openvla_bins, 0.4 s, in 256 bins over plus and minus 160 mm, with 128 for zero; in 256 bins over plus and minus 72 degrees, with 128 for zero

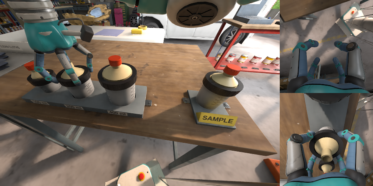R -194 -56 273, -1 70 72, -81 42 -42, 76, tips 0 -45 122, 44 0 122, 0 44 123, -45 0 122. L -453 -5 50, 0 69 72, 93 -26 25, 58, tips 0 35 123, 35 0 123, 0 -36 123, -36 0 123. Base. Head -21 46. Camera 250, 0 -69 -72

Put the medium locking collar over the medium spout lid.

129 126 126 128 128 128 126 128 109 134 164 121 148 128 164 150 93 121 148 128 128 128 128 128 128 117 128 128 128 128 128 128 128 128 128 128 128 128 128 128 128 128 128
